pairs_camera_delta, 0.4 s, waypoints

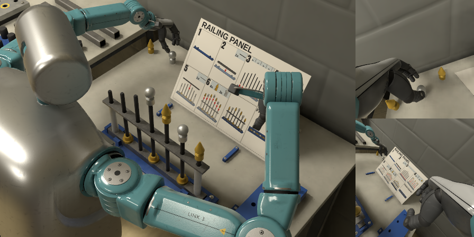R 196 -5 1059, -16 63 76, 43 -65 63, 27, tips 16 18 106, 16 76 108, 6 44 74. L -23 -271 1687, 29 78 55, -52 62 -59, 37, tips 15 -21 124, 24 -73 126, 6 -73 125. Base. Camera 1117, 0 -69 -73

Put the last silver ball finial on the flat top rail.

R: position x=+0 y=+0 z=+0 grip=+1 thumb thumb_x=+0 thumb_y=+0 thumb_z=+0 index index_x=+0 index_y=+0 index_z=+0 middle middle_x=+0 middle_y=+0 middle_z=+0 | L: position x=+1 y=+44 z=+46 rotation rx=+0.7 ry=+0.1 rz=+0.0 grip=+1 thumb thumb_x=-1 thumb_y=+0 thumb_z=+0 index index_x=+0 index_y=+1 index_z=+0 middle middle_x=+0 middle_y=+1 middle_z=+0 | base forward=+0 left=+0 turn_left=+0.0
